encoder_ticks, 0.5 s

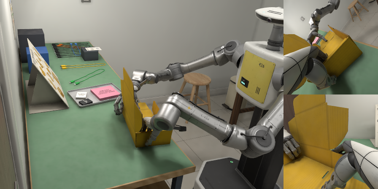R joints 43 40 -36 95 65 -39 40, 749 -93 835, 2 71 -70, 95 21 24, 97, tips 10 -2 134, 25 111 135, 7 110 135, -11 111 131. L joints 57 36 -31 78 89 -79 -62, 743 142 826, 21 -12 -97, 11 99 -10, 22, tips 16 -34 132, 25 -73 135, 7 -72 135, -11 -70 131. Torso joints 588. Base. Camera 1107 1010 1510, -31 -84 -44, -95 32 7
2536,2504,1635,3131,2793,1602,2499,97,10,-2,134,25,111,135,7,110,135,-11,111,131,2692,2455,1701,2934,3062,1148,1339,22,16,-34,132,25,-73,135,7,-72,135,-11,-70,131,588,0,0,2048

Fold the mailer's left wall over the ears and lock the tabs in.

2530,2500,1633,3127,2789,1617,2480,98,10,-5,134,25,112,135,7,110,135,-11,111,131,2693,2453,1702,2925,3066,1146,1328,3,12,-50,127,24,-59,131,6,-62,132,-11,-66,130,588,0,0,2048
